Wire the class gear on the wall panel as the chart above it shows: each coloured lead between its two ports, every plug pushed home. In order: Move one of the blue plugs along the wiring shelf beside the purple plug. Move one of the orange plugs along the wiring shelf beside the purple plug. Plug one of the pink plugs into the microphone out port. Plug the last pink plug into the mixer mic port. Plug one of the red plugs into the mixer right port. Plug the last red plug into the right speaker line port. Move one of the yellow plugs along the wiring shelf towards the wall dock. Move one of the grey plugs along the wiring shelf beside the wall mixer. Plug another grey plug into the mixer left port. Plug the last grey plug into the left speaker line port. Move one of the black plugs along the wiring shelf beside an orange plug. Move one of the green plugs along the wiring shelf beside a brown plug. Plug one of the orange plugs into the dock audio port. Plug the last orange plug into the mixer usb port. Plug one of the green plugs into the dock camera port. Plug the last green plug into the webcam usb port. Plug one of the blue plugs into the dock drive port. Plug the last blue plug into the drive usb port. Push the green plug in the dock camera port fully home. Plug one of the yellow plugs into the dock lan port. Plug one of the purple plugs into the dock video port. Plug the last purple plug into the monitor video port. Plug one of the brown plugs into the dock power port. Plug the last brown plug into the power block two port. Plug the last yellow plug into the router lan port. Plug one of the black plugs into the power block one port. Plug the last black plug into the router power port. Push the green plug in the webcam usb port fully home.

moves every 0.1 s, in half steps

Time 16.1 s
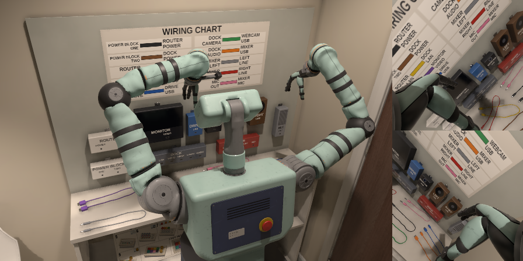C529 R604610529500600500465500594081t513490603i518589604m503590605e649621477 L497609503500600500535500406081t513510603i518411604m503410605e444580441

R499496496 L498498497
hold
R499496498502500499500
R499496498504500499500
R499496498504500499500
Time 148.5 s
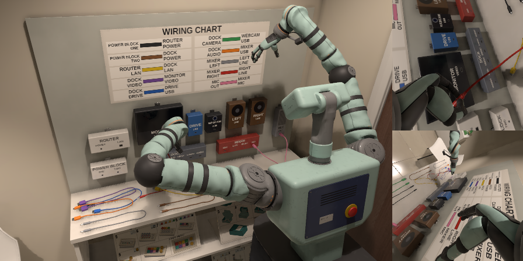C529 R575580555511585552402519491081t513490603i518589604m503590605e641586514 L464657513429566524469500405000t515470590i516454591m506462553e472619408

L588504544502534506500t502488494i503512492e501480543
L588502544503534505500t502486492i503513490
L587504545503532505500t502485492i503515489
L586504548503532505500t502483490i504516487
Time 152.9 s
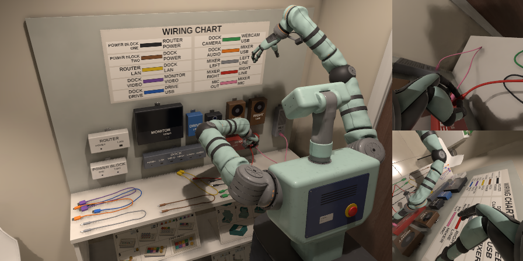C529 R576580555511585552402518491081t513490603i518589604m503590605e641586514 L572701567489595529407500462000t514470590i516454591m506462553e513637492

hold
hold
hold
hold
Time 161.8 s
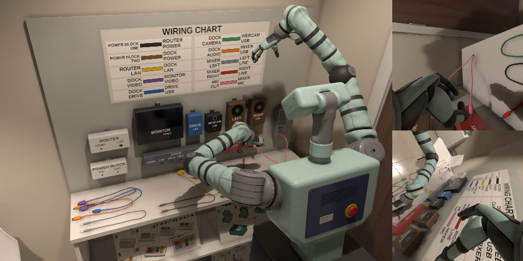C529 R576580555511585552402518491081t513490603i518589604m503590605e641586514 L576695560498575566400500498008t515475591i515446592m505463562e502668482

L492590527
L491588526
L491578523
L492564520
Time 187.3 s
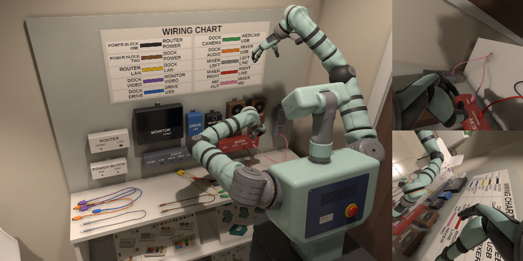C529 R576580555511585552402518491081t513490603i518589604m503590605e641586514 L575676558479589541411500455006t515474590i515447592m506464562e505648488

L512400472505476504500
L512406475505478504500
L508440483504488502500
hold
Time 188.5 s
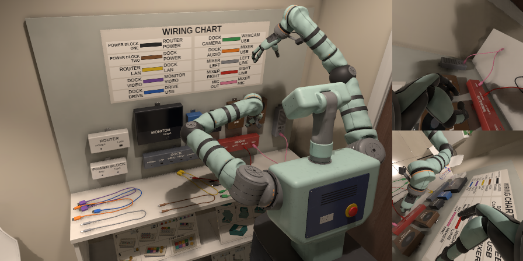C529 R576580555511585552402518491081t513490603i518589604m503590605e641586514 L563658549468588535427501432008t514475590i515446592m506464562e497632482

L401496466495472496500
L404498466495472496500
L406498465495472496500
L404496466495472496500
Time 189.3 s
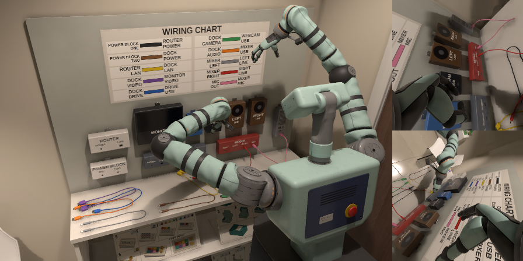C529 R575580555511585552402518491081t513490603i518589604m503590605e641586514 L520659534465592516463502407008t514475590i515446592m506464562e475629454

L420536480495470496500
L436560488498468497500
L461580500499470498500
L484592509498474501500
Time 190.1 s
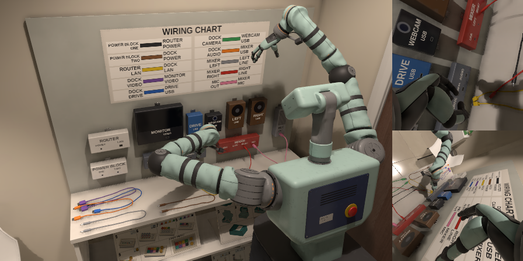C529 R575580555511585552402519491081t513490603i518589604m503590605e641586514 L503694535464593499502499400008t514475590i515446592m506464562e473645453

L496596519502488499500
L493592522
L493582522501500502500
L495568518
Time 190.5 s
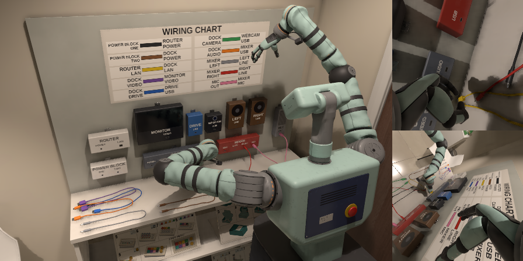C529 R575580555511585552402519491081t513490603i518589604m503590605e641586514 L501713539465594497508499400008t514475590i515446592m506464562e477658457

L500536510
L502508503
hold
hold
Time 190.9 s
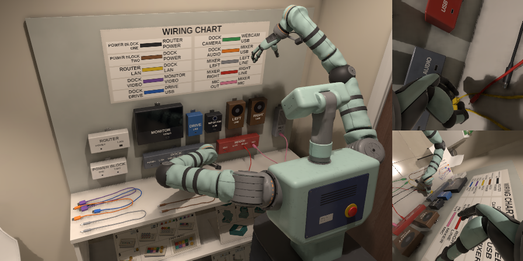C529 R575580555511585552402519491081t513490603i518589604m503590605e641586514 L501720541464593497507500400008t514475590i515446592m506464562e478661458

hold
hold
hold
L504496499
hold
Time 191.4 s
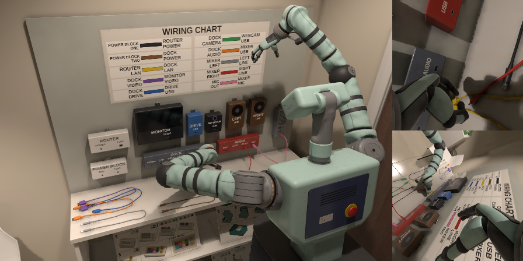C529 R575580555511585552402519491081t513490603i518589604m503590605e641586514 L501720541464593497507500400008t514475590i515446592m506464562e478661458

hold
hold
L496506501
L488516501501502497500e500502500
L486520500
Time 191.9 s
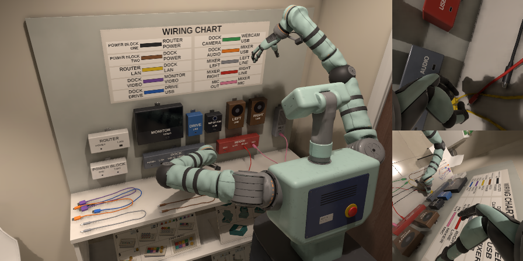C529 R576580555511585552402518491081t513490603i518589604m503590605e641586514 L500722541464593497507500400008t514475590i515446592m506464562e478661458

L487520502500502500500
L491520501500502500500
L493522500500502500500
L496524498
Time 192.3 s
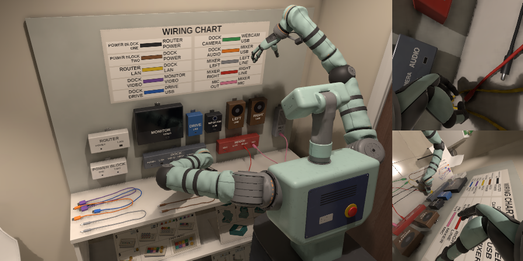C529 R575580555511585552402519491081t513490603i518589604m503590605e641586514 L497727542465594498505500400008t514475590i515446592m506464562e478664457

L501522497
L511512498
L517504496
L518500495
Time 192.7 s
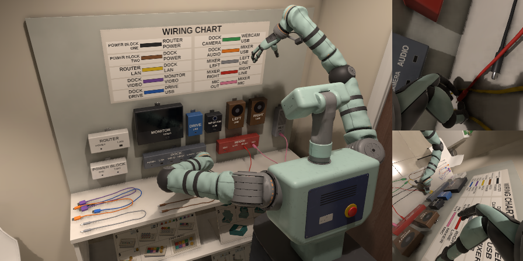C529 R575580555511585552402519491081t513490603i518589604m503590605e641586514 L498731542465594498505500400008t514475590i515446592m506464562e479666458

L517500496
L512500496
L509502499
hold
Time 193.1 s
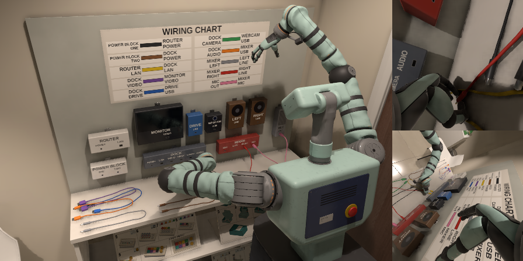C529 R576580555511585552402518491081t513490603i518589604m503590605e641586514 L501732541465594498505500400008t514475590i515446591m506464562e480667458

L503502498
hold
hold
L508504494500506493500
L514504493499510488500
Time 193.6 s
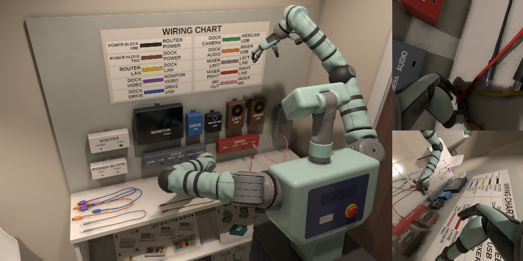C529 R576580555511585552402518491081t513490603i518589604m503590605e641586514 L502732541467594499503500400008t514475590i515446591m506464562e479667458

L513506491499510488500
L512506492500508490500
Lt501501501
L505506497i500499502
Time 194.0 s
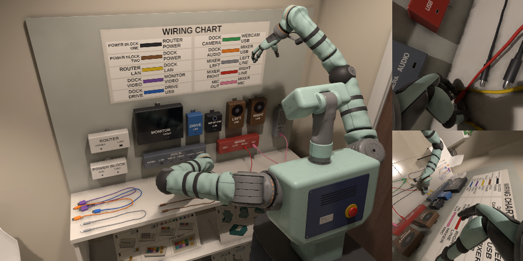C529 R576580555511585552402518491081t513490603i518589604m503590605e641586514 L504732540473596501498501400007t514475590i515446591m506464562e478666456

Li499499502
hold
hold
L503504498t500496501i500504501
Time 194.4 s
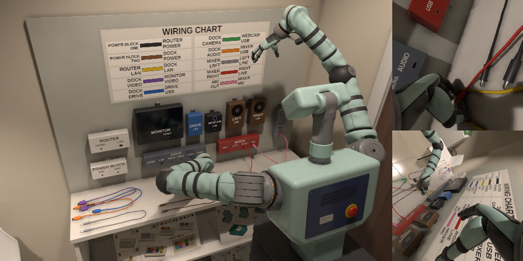C529 R576580555511585552402519491081t513490603i518589604m503590605e641586514 L504732540474596502498501400007t514475590i515446591m506464562e478666456

L503502498
L502502496
L502502496i501505500
hold
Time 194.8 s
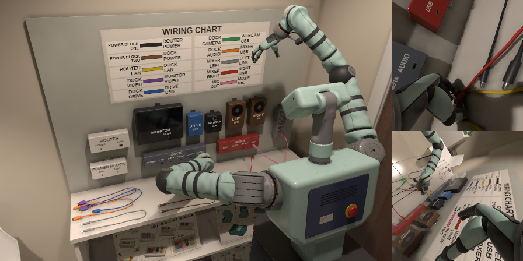C529 R576580555511585552402518491081t513490603i518589604m503590605e641586514 L504732540474596501498501400003t514471591i515449591m506464562e478666456

Lt501498500i501504501
Lt501501499i500501500
L501502497t501498499i500503499m500500499
Lt501497498i501504498m500500497
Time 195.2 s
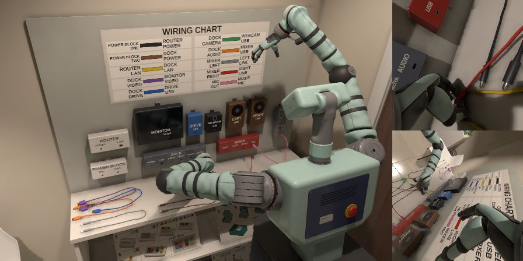C529 R576580555511585552402518491081t513490603i518589604m503590605e641586514 L504732540474596501498501400001t515471590i515451591m506464562e478666456

L501498497t501493497i501507497
L501490497t501488494i502512494m500500497
L501480497t502483490i503516490m500500497
L501470497t502486492i503514491
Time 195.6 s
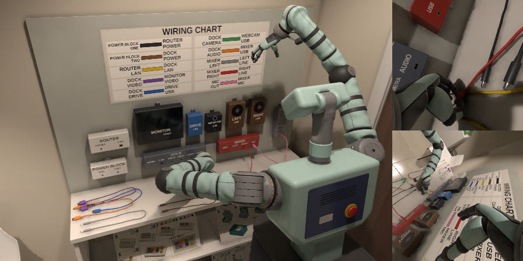C529 R575580555511585552402519491081t513490603i518589604m503590605e641586514 L504730540474596501498500400000t514469589i517453591m506464558e477665456

L501460497t502491495i501510494m500500497
L502448496t502494497i501508496
L504436492m500500497e491460501
L506424488t501493497
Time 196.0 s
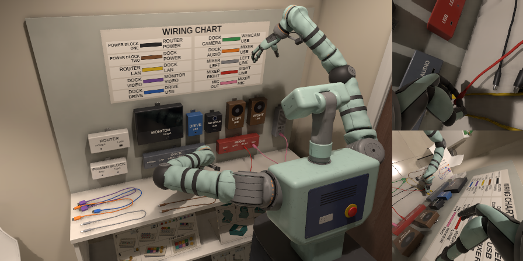C529 R575580555511585552402519491081t513490603i518589604m503590605e641586514 L504719539473596501498501400000t515469589i516453591m506464555e475659455

L507416485t501491496i502509495m500499498
L507412485t501489494i502511493
L506424488497500499500t502487493i502513492
L504458492t503486492i501514490
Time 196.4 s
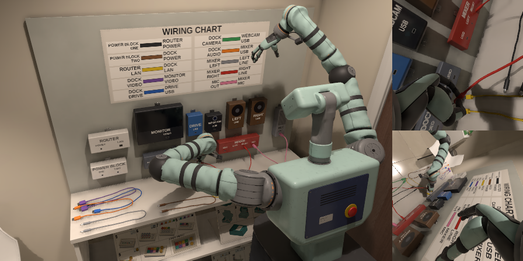C529 R576580555511585552402519491081t513490603i518589604m503590605e641586514 L505702536473596501498500400000t514469589i516453591m506463553e473649453

hold
Lt502490495i502510494m500499499
Lt502493497i502507496
L502494499
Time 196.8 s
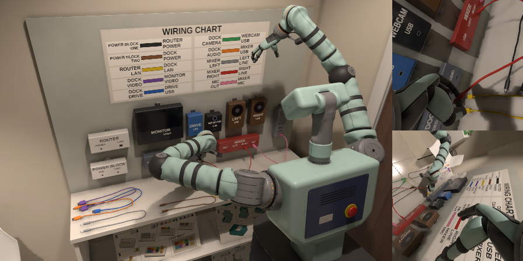C529 R575580555511585552402519491081t513490603i518589604m503590605e641586514 L505701536474596500498499400000t514469589i516453591m506462553e473648453

L503484498
L503474498
L502464499
L506456498500502500500
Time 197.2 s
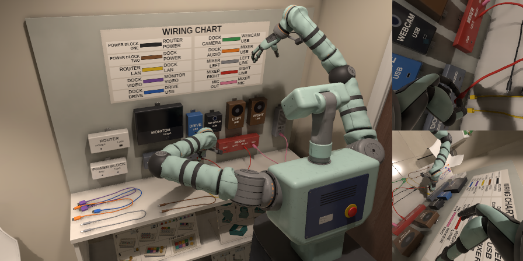C529 R575580555511585552402519491081t513490603i518589604m503590605e641586514 L505698536474596500498499400000t515469590i518453592m506462552e473646452

L515446497500508500500
L529440497500514500500
L547442497500522500500
L558444496500530500500
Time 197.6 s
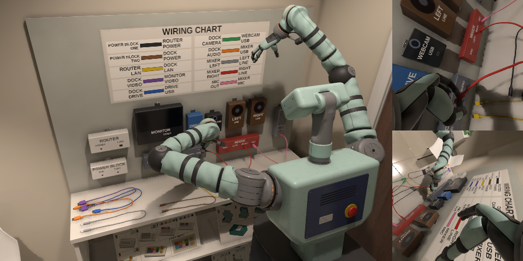C529 R575580555511585552402519491081t513490603i518589604m503590605e641586514 L511685536474596503487500401000t515469590i518453592m506462552e473640453

L563446496500532500500t502492496i500508495
L553454495500528500500t502490495i500510493
L529474497500516500500t502492496i500509495
hold
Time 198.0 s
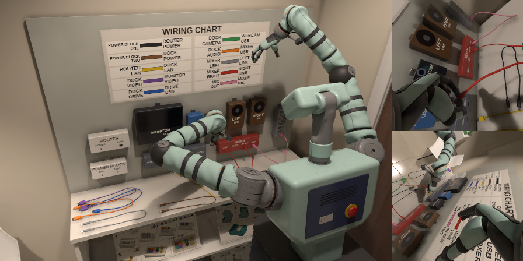C529 R576580555511585552402518491081t513490603i518589604m503590605e641586514 L522676536474596508468500405000t515469589i518453592m506462552e475637455

Li499508496
Li498508495
Lt502493497
hold
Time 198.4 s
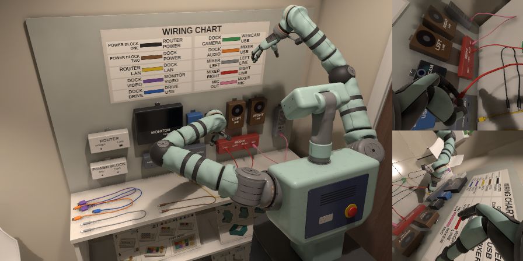C529 R575580555511585552402519491081t513490603i518589604m503590605e641586514 L522676536475596508468500405000t516469590i515453592m506462552e475637455

hold
hold
L495468506505504514500
L486440515512508528500
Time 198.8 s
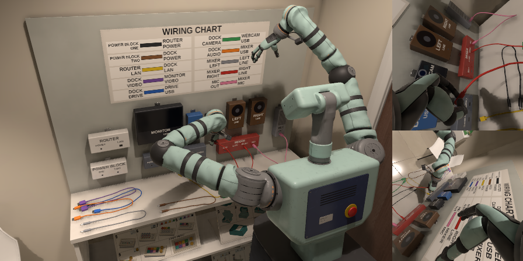C529 R575580555511585552402519491081t513490603i518589604m503590605e641586514 L521673536471595510467500406000t516469590i515453592m506462552e475635456

L484430516514508534500
L490430517514510534500
L506432523512516531500
L525438526510522525500
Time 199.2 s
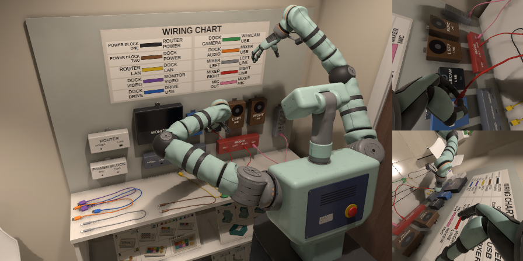C529 R576580555511585552402519491081t513490603i518589604m503590605e641586514 L518658541450584523458500409000t516469590i515453592m506462552e478629459

L556454529505530511500t500491495
L583468533500536500500t500492496i502507496
L593474533498536497500t500491495i502508495
L595476532497536495500t500489495i502510494
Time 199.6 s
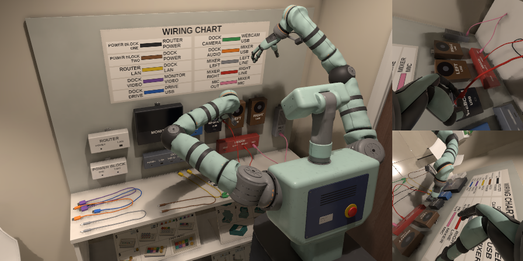C529 R575580555511585552402519491081t513490603i518589604m503590605e641586514 L534651549454582536437499422000t516469590i517453592m506462552e485628468

L595476532497538495500t501488493i501512492
L595478532497538495500t502486492i502513491
L597486535495534493500t503485491i502515489
L597496538494528492500t503483490i502516488
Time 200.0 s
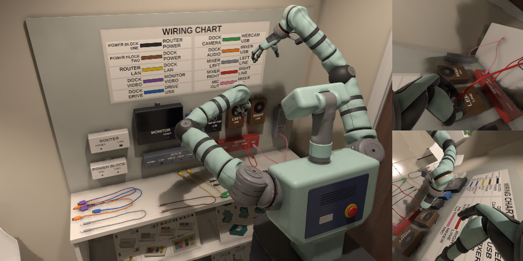C529 R576580555511585552402519491081t513490603i518589604m503590605e641586514 L555647557468585543418499442000t515469589i515453591m506462552e496628480

L592516541492516488500
L588534544489506488500
L582548545488498486500t503484490i503516488
L576554543488494486500
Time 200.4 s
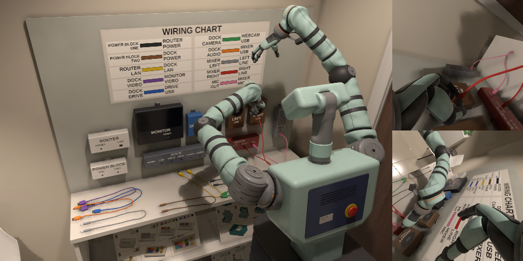C529 R576580555511585552402518491081t513490603i518589604m503590605e641586514 L575654567478590537415501448000t515468589i516453591m506462552e513632491

L567552537488492489500
L554542529492494491500
L532524515495496493500
hold
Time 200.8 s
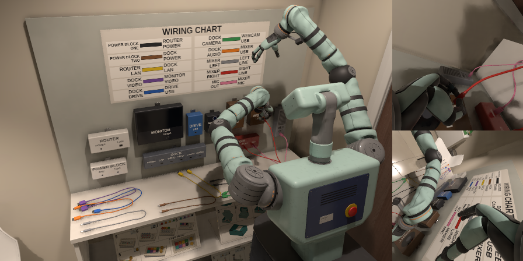C529 R576580555511585552402518491081t513490603i518589604m503590605e641586514 L587663574483594529417502444000t515468589i516453591m506462552e526636496

Lt503485491i503515489
Lt502490494i502511493
Lt502494497i501507496
hold
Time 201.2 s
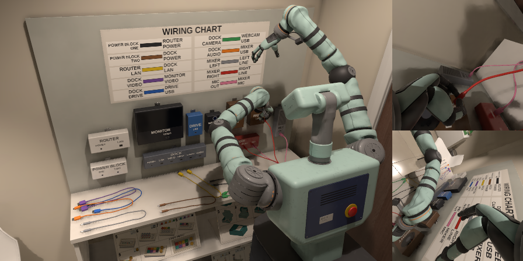C529 R576580555511585552402518491081t513490603i518589604m503590605e641586514 L587663573483594529417502444000t515469589i516453591m506462552e526637496

hold
L498498497
hold
hold
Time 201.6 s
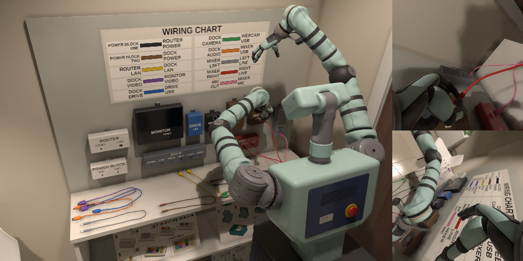C529 R576580555511585552402518491081t513490603i518589604m503590605e641586514 L587664574483594529417503444000t515469590i515453592m506462552e526637496

hold
hold
hold
hold
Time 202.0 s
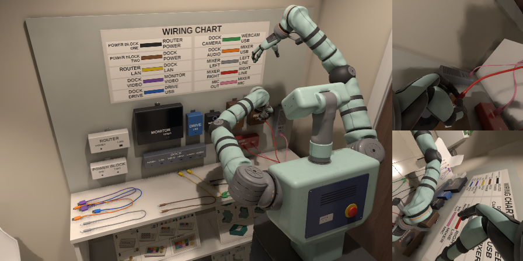C529 R576580555511585552402518491081t513490603i518589604m503590605e641586514 L586664574483594529417503444000t515469590i515453592m506462552e526637496

hold
hold
hold
L498516504501512502500
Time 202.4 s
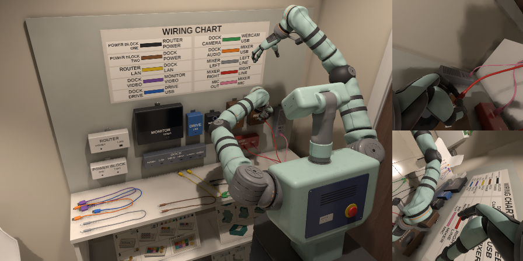C529 R576580555511585552402518491081t513490603i518589604m503590605e641586514 L586664574483594529417503444000t515469590i515453592m506462552e526637496

L495534511499526503500
L495538511498528501500t501492496i502508495
L494534509498522501500t501490495i502510494
L494524509499516503500t501488493i502512492
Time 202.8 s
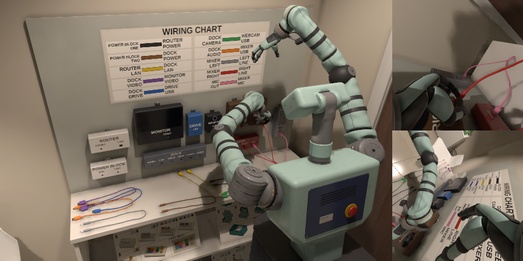C529 R576580555511585552402518491081t513490603i518589604m503590605e641586514 L586672577487594531408501460000t515469590i517453592m506462552e528643497

L495512511501510502500t502486492i502513491
L496506508t502485491i501515489
L495504506t503483490i503516488
L497500502t502487493i502513492
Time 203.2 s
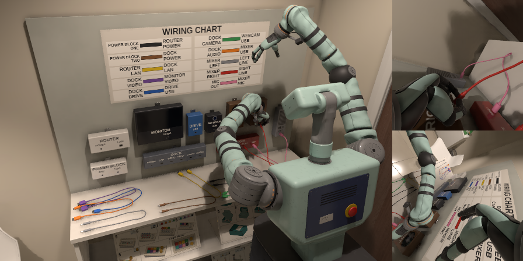C529 R576580555511585552402518491081t513490603i518589604m503590605e641586514 L585675579488594532406500465000t515469589i516453591m506462552e531645497

Lt502492496i502509495
Lt501493497i501507496
hold
Lt502493496i497507495
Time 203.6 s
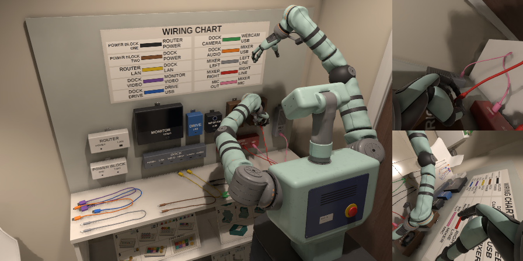C529 R576580555511585552402518491081t513490603i518589604m503590605e641586514 L585675579488594532407500464000t514469590i519453592m506462552e531645497

hold
hold
hold
hold
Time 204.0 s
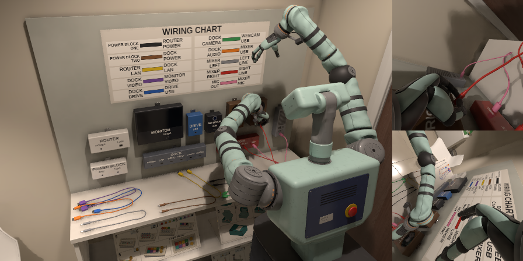C529 R576580555511585552402518491081t513490603i518589604m503590605e641586514 L585675579488594532407500464000t515469589i515453591m506462552e531645497

hold
hold
hold
L498498497
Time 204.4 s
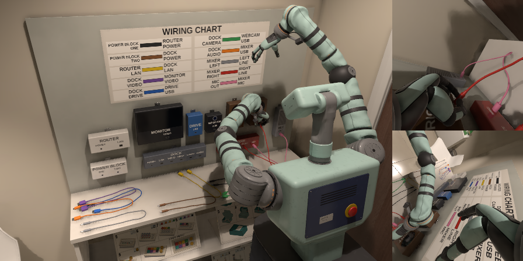C529 R576580555511585552402518491081t513490603i518589604m503590605e641586514 L585675579488594532407500464000t515469589i515453591m506462552e531645497

hold
L498498497
hold
hold
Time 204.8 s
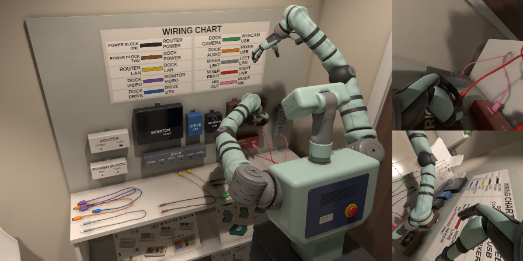C529 R576580555511585552402518491081t513490603i518589604m503590605e641586514 L584675580488594532407500464000t515469589i515453591m506462552e531645497

hold
hold
L499498498497502499500
L498498501
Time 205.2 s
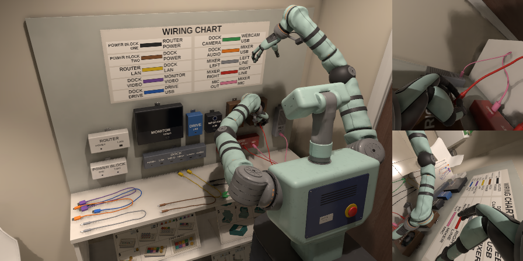C529 R576580555511585552402518491081t513490603i518589604m503590605e641586514 L584675580488594531406500465000t515469589i515453591m506462552e532645497

L498498504
L496498505
hold
hold
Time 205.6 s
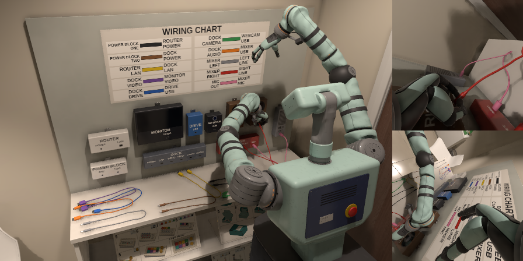C529 R576580555511585552402518491081t513490603i518589604m503590605e641586514 L584675581489595530406500465000t516469589i516453591m506462552e534644498

Lt501492497i502508496
Lt501490495i502510494
Lt501488494i502512493
Lt501487493i501512492
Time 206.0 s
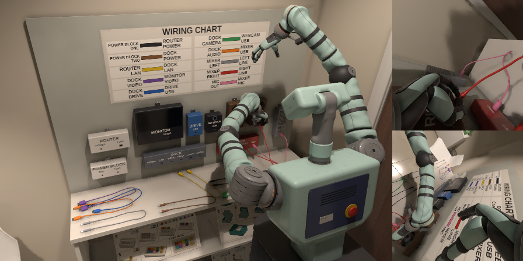C529 R576580555511585552402518491081t513490603i518589604m503590605e641586514 L584675581489595531406500465000t516469589i517453591m506462552e534644498

Lt501488494i501511493
Lt501487493i502512492
L499494498503496501500t501489494i502511493
L499492498506492501500i502510494
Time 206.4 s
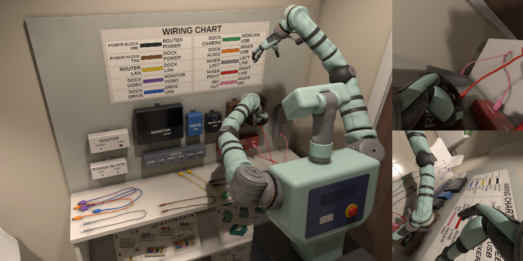C529 R576580555511585552402518491081t513490603i518589604m503590605e641586514 L584675581488594531406500465000t516469589i516453591m506462552e534644497

L501490497508494502500t501491495i502509495
L499490498509498503500t500492496i502508495
L499488498511500505500t500493497i501507496e492492498
L499488498511500505500
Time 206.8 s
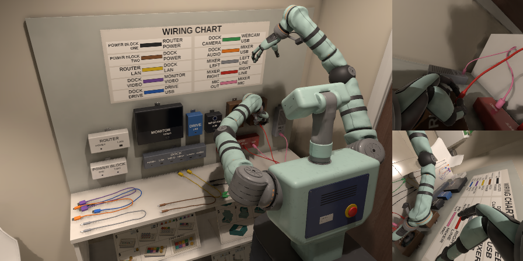C529 R576580555511585552402518491081t513490603i518589604m503590605e641586514 L584674581485592536408500462000t516469590i518453591m506462552e530644497

L499490498t499493497i499506497
L499494498503500501500t499494497
hold
hold
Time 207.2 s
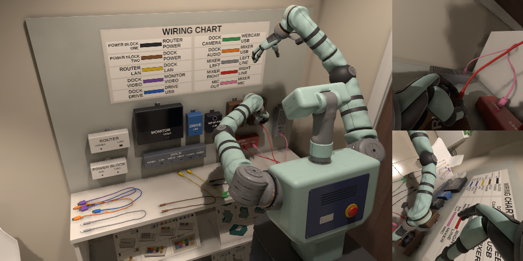C529 R576580555511585552402518491081t513490603i518589604m503590605e641586514 L584673581484590540408500462000t516470590i516453592m506462552e530643497

Li501506497
hold
hold
L498494497500504500500
